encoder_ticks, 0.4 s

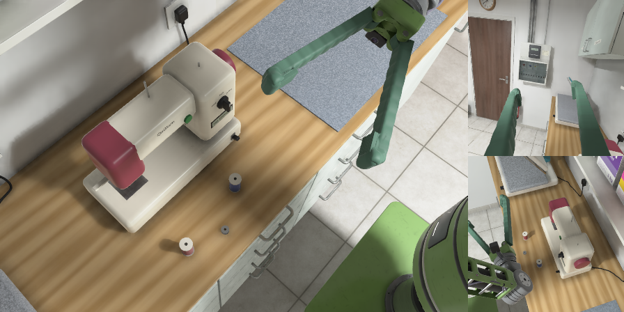R joints 11 20 125 73 97 18, 458 233 572, -12 99 -7, 95 14 27, 140. Torso joints 179. Camera 347 529 1055, 29 -34 -90, -73 -68 1
2173,2271,3465,2879,3153,2256,140,179

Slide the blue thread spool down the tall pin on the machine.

2174,2295,3462,2878,3142,2242,100,179
